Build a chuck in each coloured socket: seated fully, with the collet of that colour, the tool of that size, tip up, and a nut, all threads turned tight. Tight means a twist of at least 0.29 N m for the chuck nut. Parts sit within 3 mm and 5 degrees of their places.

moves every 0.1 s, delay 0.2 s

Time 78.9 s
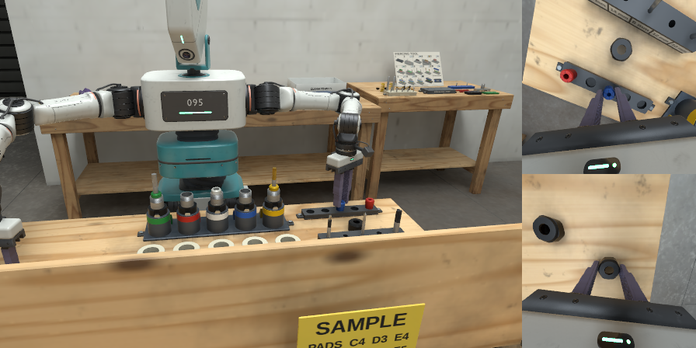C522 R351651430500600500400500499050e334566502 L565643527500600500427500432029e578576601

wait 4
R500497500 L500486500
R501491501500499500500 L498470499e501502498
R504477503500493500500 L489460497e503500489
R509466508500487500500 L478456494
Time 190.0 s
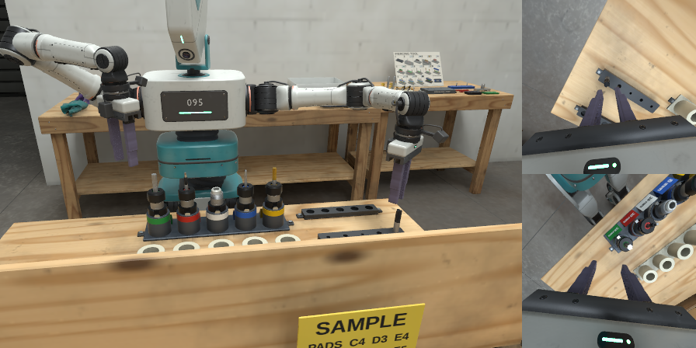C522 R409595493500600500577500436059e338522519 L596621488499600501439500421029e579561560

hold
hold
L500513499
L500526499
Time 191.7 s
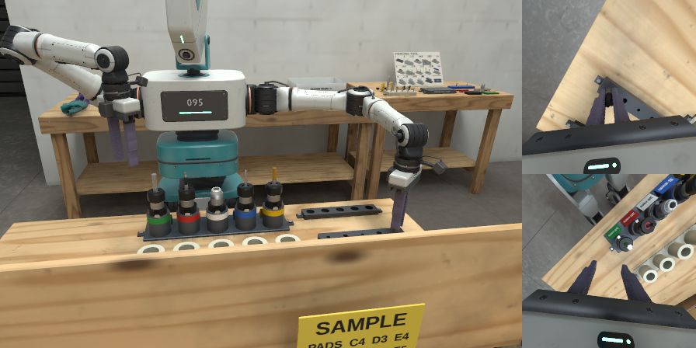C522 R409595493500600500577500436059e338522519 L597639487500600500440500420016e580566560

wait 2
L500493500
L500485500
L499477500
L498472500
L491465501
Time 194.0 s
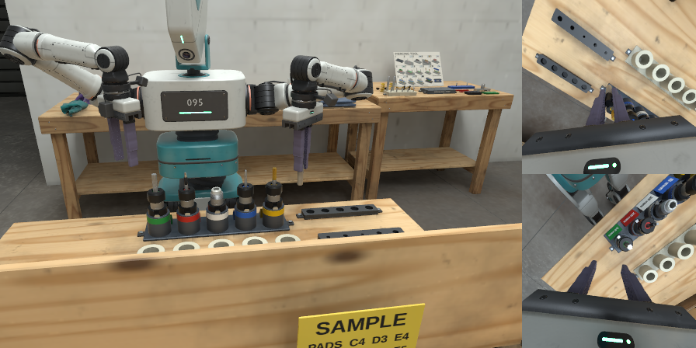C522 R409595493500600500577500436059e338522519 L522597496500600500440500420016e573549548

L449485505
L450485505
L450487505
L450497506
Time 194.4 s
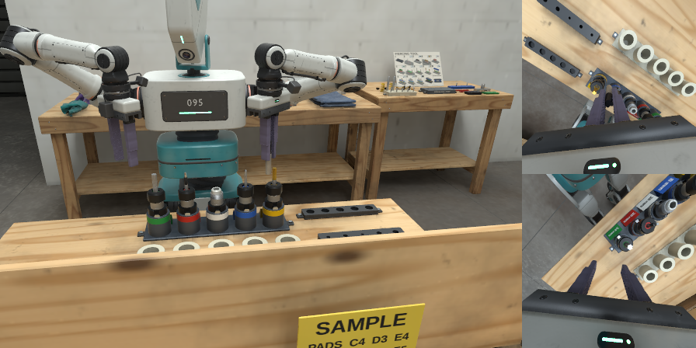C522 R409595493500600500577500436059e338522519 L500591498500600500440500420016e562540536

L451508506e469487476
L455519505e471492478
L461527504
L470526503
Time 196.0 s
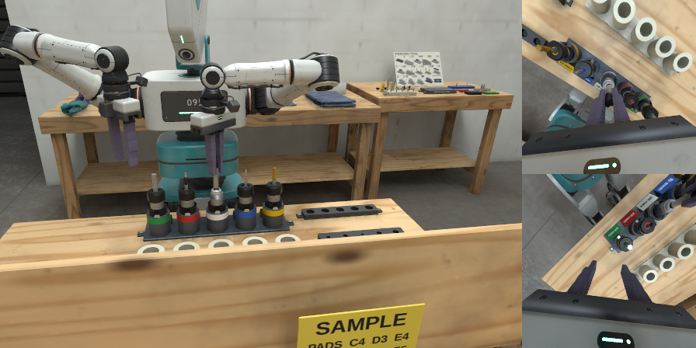C522 R409595493500600500577500436059e338522519 L468605501500600500440500420016e541537518

L501504500
L501509500
L500510500
L500510500
L500515500
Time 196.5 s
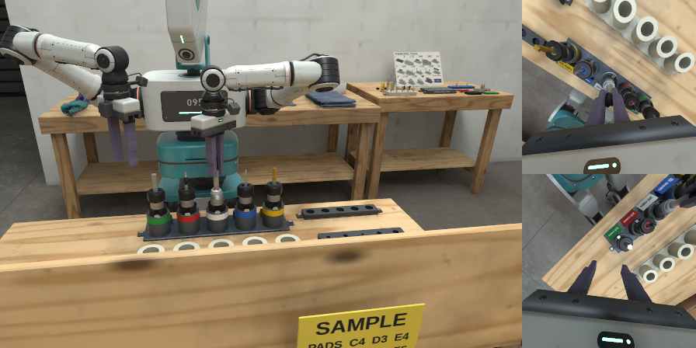C522 R409595493500600500576500436059e338522519 L468608501500600500440500420016e542539517

L500519500
L500517501
L500511501e499501499
R500500500 L500505500
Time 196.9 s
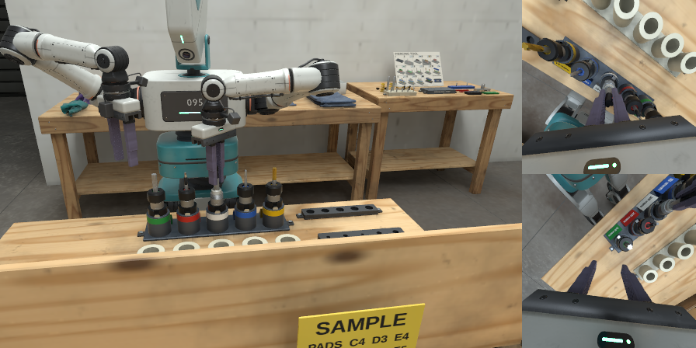C522 R409595493500600500577500436059e338522519 L468615501500600500440500420016e542542516

hold
hold
L500501500500500500514
L500499500
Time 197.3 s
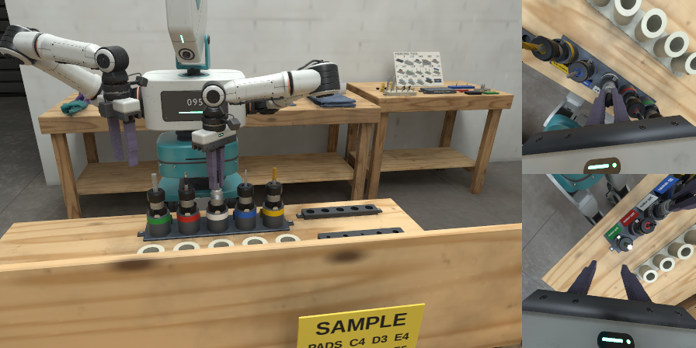C522 R409595493500600500577500436059e338522519 L468617501500600500440500420016e542542516

L500490500
L500479499
L500469500
L500464500500498500500
L501465497501492502500
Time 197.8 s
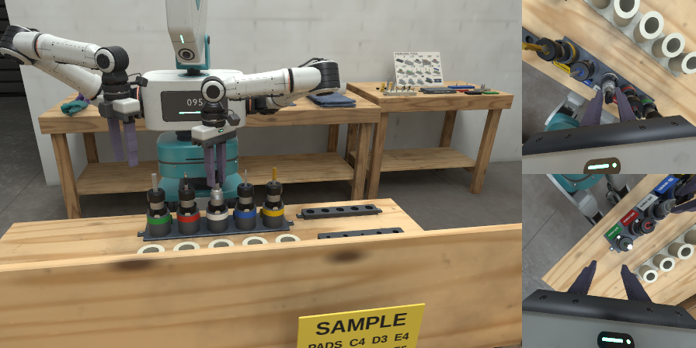C522 R409595493500600500577500436059e338522519 L468611501500600500439500420030e542539517

L504472494503486503500
L510485486503483504500
L515499477502482504500
L519508472502482505500e516509507
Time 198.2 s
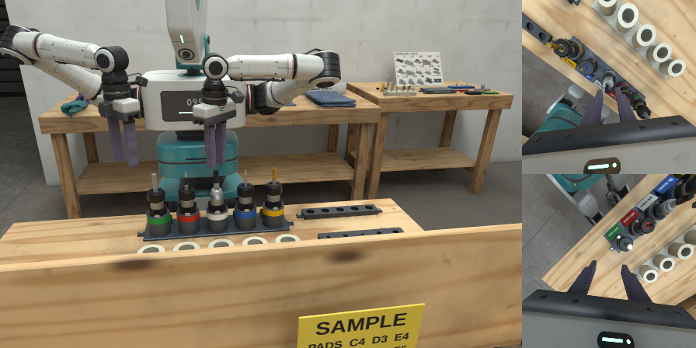C522 R409595493500600500577500436059e338522519 L469597499496600502452500412030e544535521

L520512470502482505535
L521513469501482505500
L520514469500482505500
L520514469500482505500
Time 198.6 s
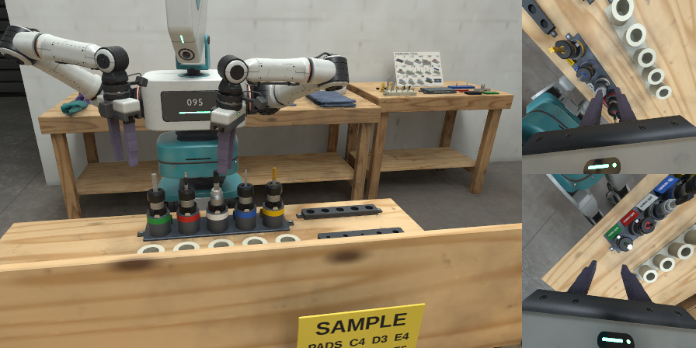C522 R409595493500600500577500436059e338522519 L478600487488599503478501402030e551541523

L521514469500482504500
L521514469499482504500
L520515469498482505500
L520514468498482505500e507509504
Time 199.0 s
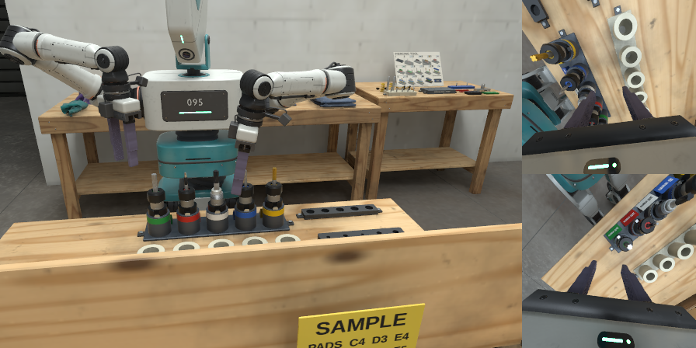C522 R409595493500600500577500436059e338522519 L487607473480598500506501400065e556547524

L521514468498482505500e505506503
L521514468498482505500e505509502
L521514468498482504500
L521514467497482504500
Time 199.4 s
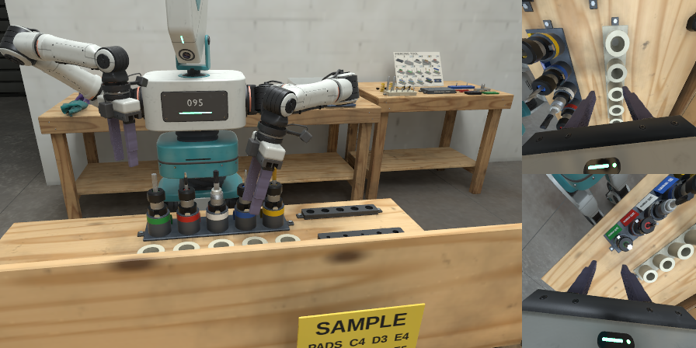C522 R409595493500600500576500436059e338522519 L496613459474596491533500406065e558551526

L521514467497483504500
L522514468497483504500
L521514468496482504500
L522514467496482503500
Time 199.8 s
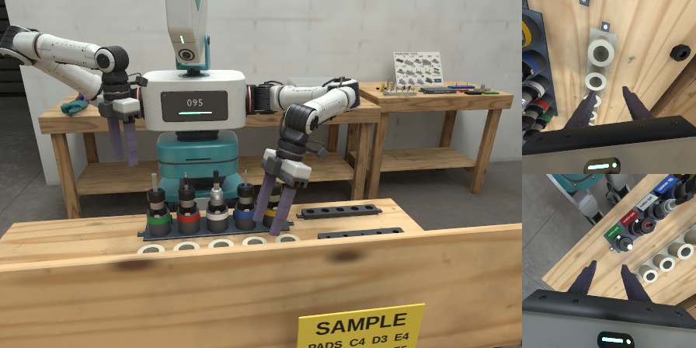C522 R409595493500600500576500436059e338522519 L506619444471594481557501418065e559556525

L523513467496482503500
L522513467495482503500
L523514467495482503500
L523514468495482503500
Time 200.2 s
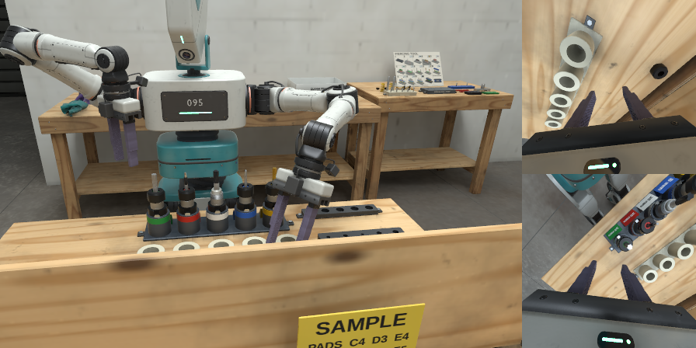C522 R409595493500600500576500436059e338522519 L515625430473591468578501437065e557560522

L523514468495482502500
L524513467495482501500
L523514468495482501500
L524514468494482501500
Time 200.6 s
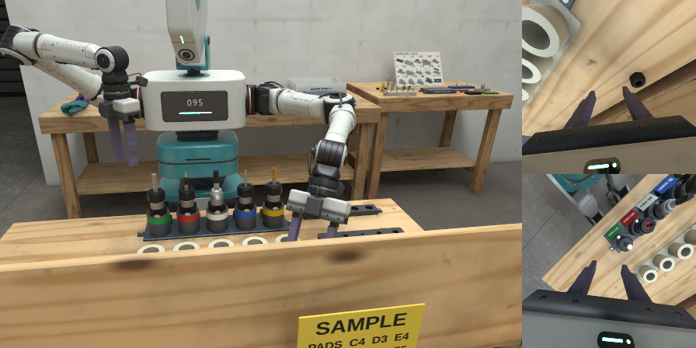C522 R409595493500600500577500436059e338522519 L526632416480587455592501460065e553565518

L523513469494483501500
L519510475495486500500
L514507482497489500500
L507503490498494500500
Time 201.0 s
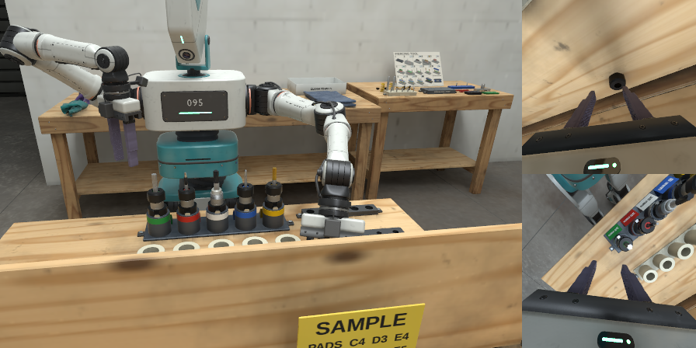C522 R409595493500600500577500436059e338522519 L536638402491583445599501486065e545571513

L502500496
hold
hold
L500501499
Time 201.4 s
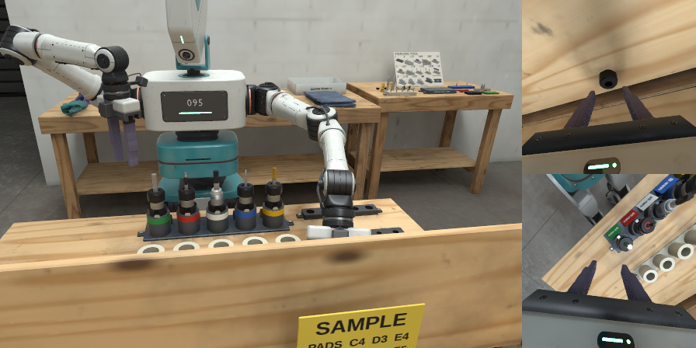C522 R409595493500600500577500436059e338522519 L539639398496582443600501493065e543572511

L501502497
L500510498
L500518499
L500521500
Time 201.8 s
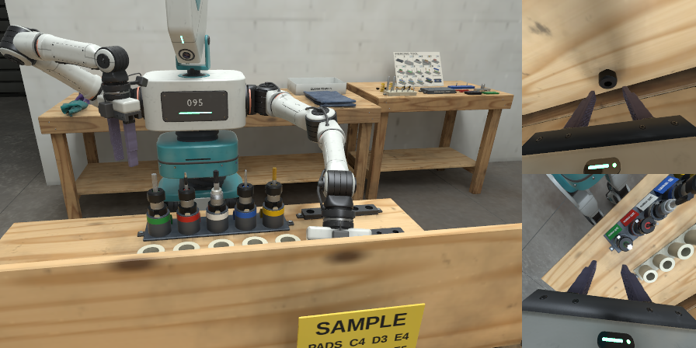C522 R409595493500600500577500436059e338522519 L539640397496582443600500493065e541573510

L500519500
L500512500
L500506500
hold
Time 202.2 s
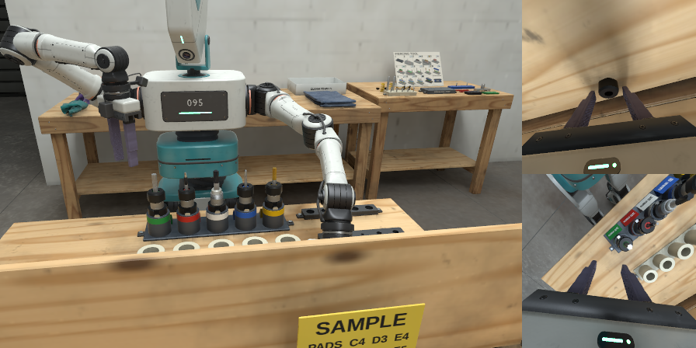C522 R409595493500600500577500436059e338522519 L539648398496582443600500493065e539578510

hold
L500500500500500500460
L500501500500500500460
L500501500500500500460
L500500500500500500460
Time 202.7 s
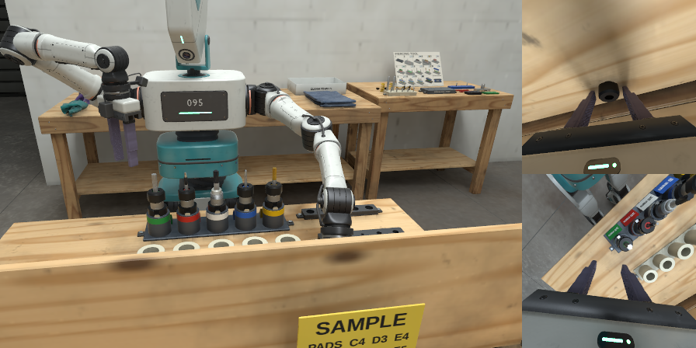C522 R409595493500600500576500436059e338522519 L539649398496582443600500493064e539578510

L500500500500500500490
L500500500500500500490
L500500500500500500490
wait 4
L500496500
L499490501500501500500
L496476504500505500500
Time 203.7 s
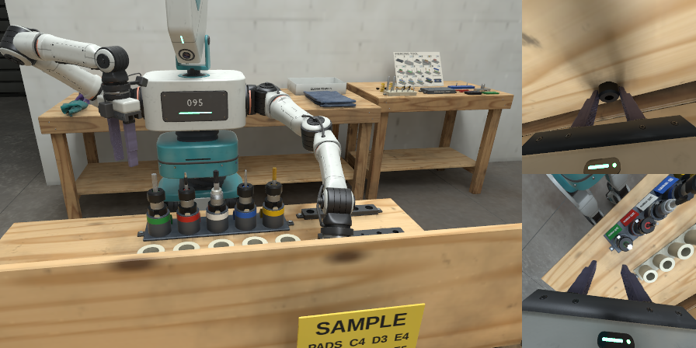C522 R409595493500600500577500436059e338522519 L539649398496582443600500493048e539578510

L491465511500510500500e522474511
L483466524500512500500e533473520
L475475535500512500500e537476527
L470479541500513500500
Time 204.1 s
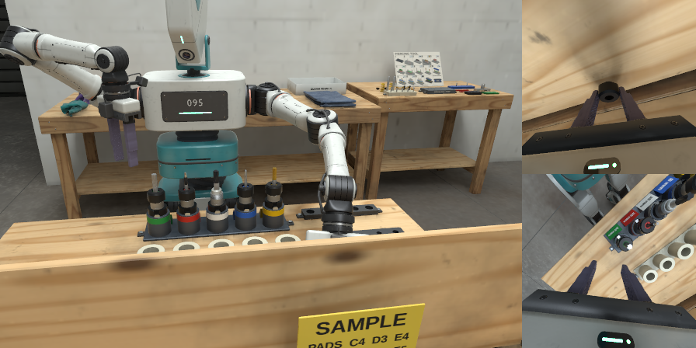C522 R409595493500600500577500436059e338522519 L536638401490582443599500483048e549569515

L469481543501513500500
L469481543501513501500
L469481543501514501500
L469481543501514501500
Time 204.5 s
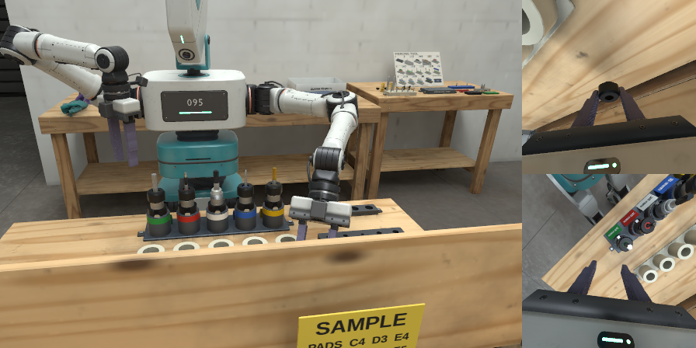C522 R409595493500600501577500436059e338522519 L523629419480582446594499465048e562561527

L469481543500513500500
L469481543500513500500e512490520
L469480543501513501500e509490517
L469481543501513501500
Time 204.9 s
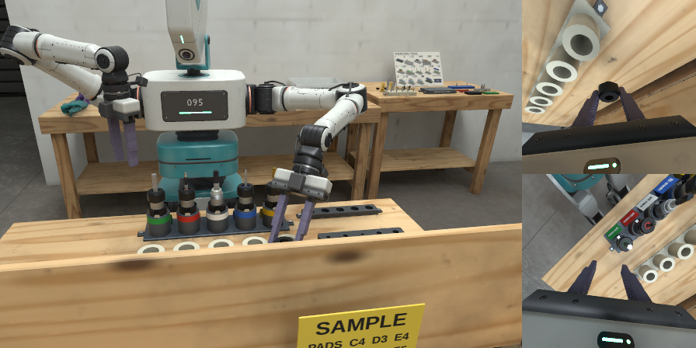C522 R409595493500600501576500436059e338522519 L510621438470582451585499447048e569557537

L469481543500514500500
L470481543501514500500
L470480543501513500500
L469481544501513500500
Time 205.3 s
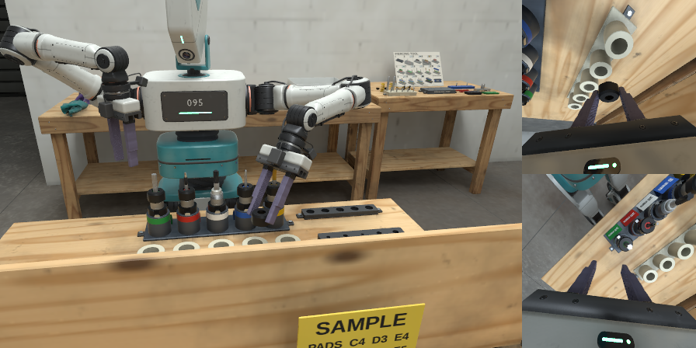C522 R409595493500600500576500436059e338522519 L496613457461582458572499431048e572555543

L469481544500513501500e501492507
L470480543500513501500e500490506
L470481543501513500500e499491502
L470484544501514500500e497492499
